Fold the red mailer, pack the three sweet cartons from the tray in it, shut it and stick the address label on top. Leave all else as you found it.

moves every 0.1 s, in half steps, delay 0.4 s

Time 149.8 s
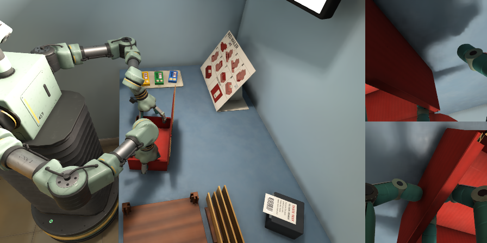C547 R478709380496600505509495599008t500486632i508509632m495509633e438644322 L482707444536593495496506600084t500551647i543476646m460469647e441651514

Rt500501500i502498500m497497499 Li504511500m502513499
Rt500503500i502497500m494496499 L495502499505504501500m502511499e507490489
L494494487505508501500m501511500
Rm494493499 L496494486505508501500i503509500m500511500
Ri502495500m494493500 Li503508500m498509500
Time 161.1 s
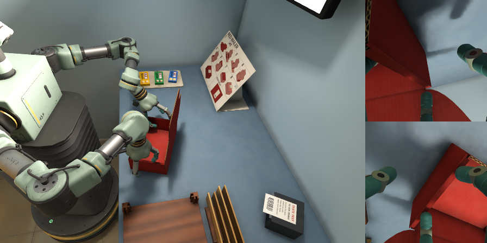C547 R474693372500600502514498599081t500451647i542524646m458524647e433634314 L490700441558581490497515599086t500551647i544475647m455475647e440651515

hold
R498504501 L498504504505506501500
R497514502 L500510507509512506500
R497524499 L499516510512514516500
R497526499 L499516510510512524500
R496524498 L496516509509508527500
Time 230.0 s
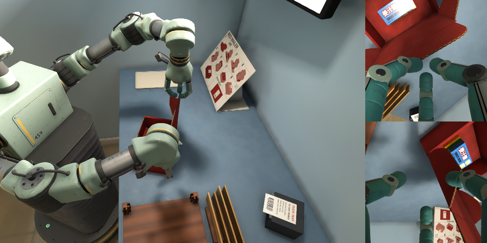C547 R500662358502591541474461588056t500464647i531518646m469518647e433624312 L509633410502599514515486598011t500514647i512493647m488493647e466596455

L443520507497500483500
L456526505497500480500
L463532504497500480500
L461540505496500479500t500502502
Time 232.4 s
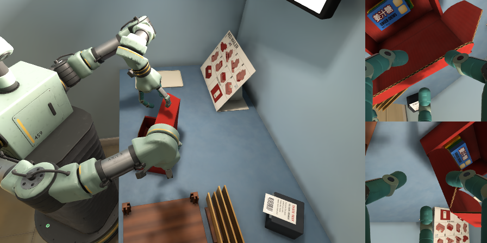C547 R500662358502591541474461588056t500464647i531518646m469518647e433624312 L491646416531595509511487598060t500536647i530483647m464477646e467609478

L540510593468530505500m501501500
L540514588470530504500
L539518584471530506500
L538534570471528510500
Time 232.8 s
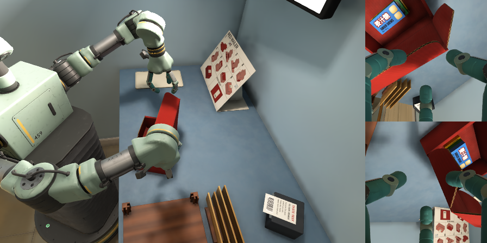C547 R500662358502591541474461588056t500464647i531518646m469518647e433624312 L497640428520598497523498597057t500537647i531482647m468481647e462607488

R495502499 L541554557474528516500
R496526505 L546580540479526522500
R497550511500502500500 L544598527482526525500
R497550511 L534610510486520523500
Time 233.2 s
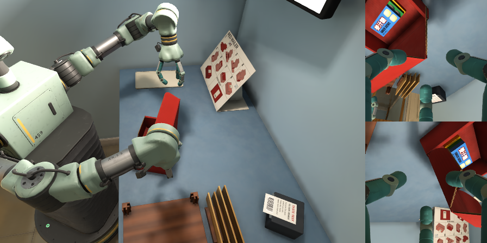C547 R500662358502591541474461588056t500464647i531518646m469518647e433624312 L505643442514596476540516590057t500537647i531482647m469482647e457618503

L518608496490514515500
L505576492
L497538495
hold
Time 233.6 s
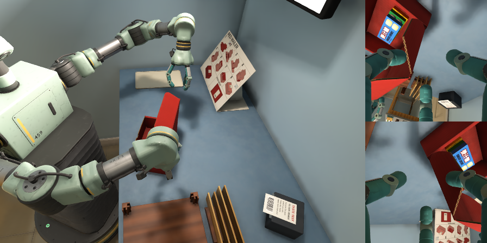C547 R500667359502591541474461588056t500464647i531518646m469518647e433626311 L512657449496593463550534580057t500537647i531482647m469482647e458626506

hold
L496496498
R498498501 L497496495
R496498516 L493496481
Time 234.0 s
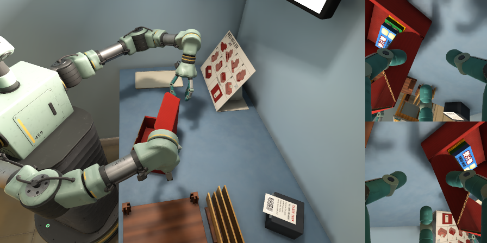C547 R500669360503591541474461589056t500464647i531518646m469518647e433629310 L514669448490591460551539576057t500537647i531482647m469482647e460633505

R493496535500502500500 L487496463
R489496551 L477496451
R486496558 L471496445
R487498559 L473494444
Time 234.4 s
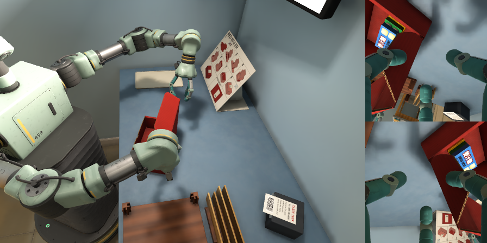C547 R500669360503591541474461589056t500464647i531518646m469518647e433629311 L514669448490591461551539577057t500537647i531482647m469482647e460633505

R488500557 L472498447
R478508544499496494500 L467506461499504494500
R463516527498492485500i499502501 L457516479496508486500i499497500
R451522516496488479500 L447522494496510479500
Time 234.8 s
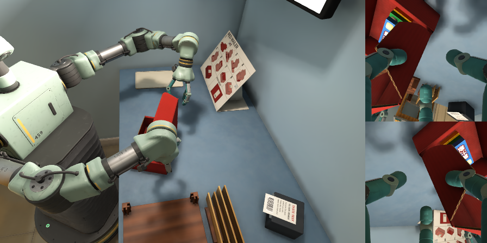C547 R499669369503591541475461589056t500464647i532517646m469518647e435629314 L510669439490591461551538577057t500537647i532483647m469482647e462634503

R446524512498488478500i499504501 L445522498495512477500i498496501
R454524509497490480500 L452524501497510480500
R462526507500492484500i499505501 L463524501498510485500i499495501
R471528506499492487500 L471526502499508487500
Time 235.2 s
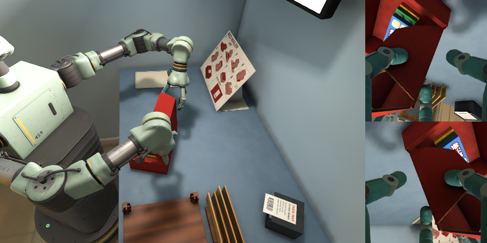C547 R494672375507592539469464588055t500464647i532516646m469518647e434631311 L504671435494591460557536574056t500537647i532484646m469482647e459637506

R473528505497492488500i500504500 L474526499500508488500i500496500
R474528504497494488500 L475526501499504487500
R473528502498496485500 L475528501498504485500
R475530501499498482500m502501499 L476530503497502483500
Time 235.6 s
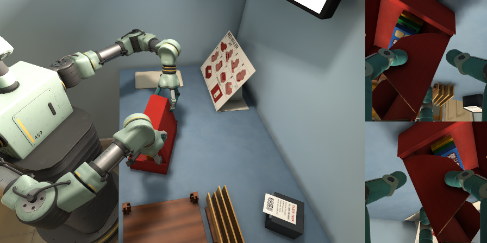C547 R488676377515591539461469587056t500464647i531518647m468518647e431635304 L497676435502591459565531570057t500537647i531482647m468482647e454640513

R477532500497498480500 L476532503497502480500i499499500
R477542497495500477500 L478540506497500476500
R479546496495500473500 L479544508497500472500
R482536497496500479500i499501500m503500500 L484534505496500479500i498500500
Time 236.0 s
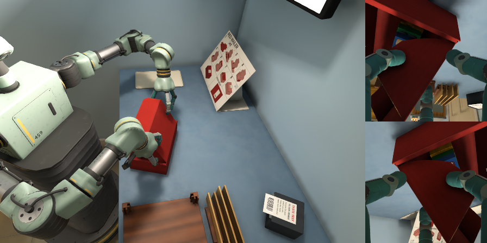C547 R484681378522590538456474586057t500464647i531519647m467518647e429639300 L494681436508590458569526568058t500537647i532480647m468482647e450643517

Rm504500500 Li498501499m502500499
Ri498500500m505499500 L495504499500500496500m503500499
hold
Rm506499500
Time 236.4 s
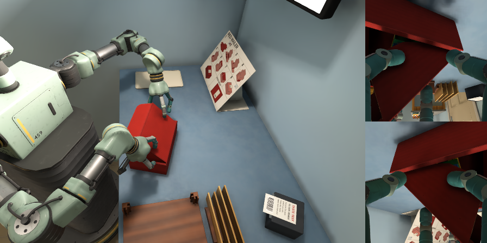C547 R482687377533587536453482586059t500464647i532520647m467519646e427643297 L491687437520588456572518567059t500537647i532480647m467482647e445645521

R497500499 Li497500500m504500500
R499500498497496499500i497500499 L499498498502506499500
R503500498496484498500m506498499 L503496498503520498500
R508498498492472495500m506498499 L511496498507532496500
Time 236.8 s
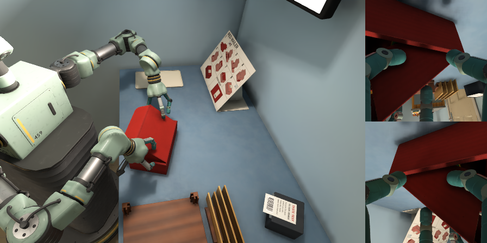C547 R481689377535586536452484586058t500464647i532519647m467519647e426645295 L491689437523586455572516567058t500537647i532482646m467482646e442646523

R511498495491464496500m506498499 L512496497509542495500m504501499
R511496495490462495500 L512496497510544494500
R511496495490460495500i500499500 L512496497510544494500i499499500
R511496495490460495500m505499499e503494510 L509496499508536498500t500505500i506497500m497497500e524490481
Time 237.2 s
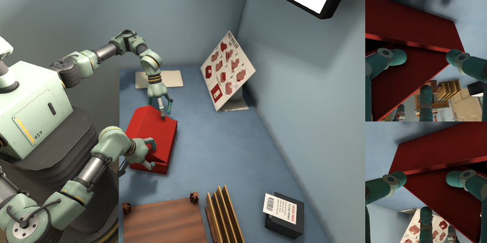C547 R482689377534587537446486583057t500464647i531518646m468518647e426645295 L491689437519587455578514561057t500537647i531482647m469482647e443646523

R509496495490460495500i501499501e509486515 L502496503507516508500m496497500
R506496494491470501500t500494500i506503500m499502499 L494498506506494517500m495496500
R499498494495490510500m498503499 L490496506507480524500m496496500
R491498494499512522500m498504500 L489498505507476526500m497499500
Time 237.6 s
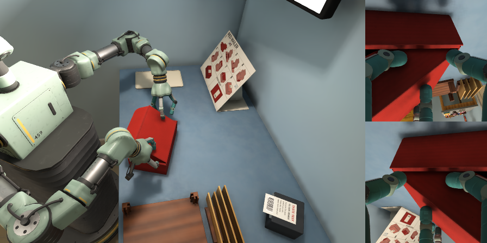C547 R484689377528588539428493569055t500464647i530518646m469518647e427643296 L494688437511589456591509540057t500538647i530481646m469482646e447645520

R487498494502524527500i502501500m498504500 L489496505507474526500i501500500
R484496493503528528500m499504500 L490496506507474526500
R484496493502528529500m499504500 L490496506507474526500
R484496493502530529500 L490496506508478528500t500506500i505497500m495498500
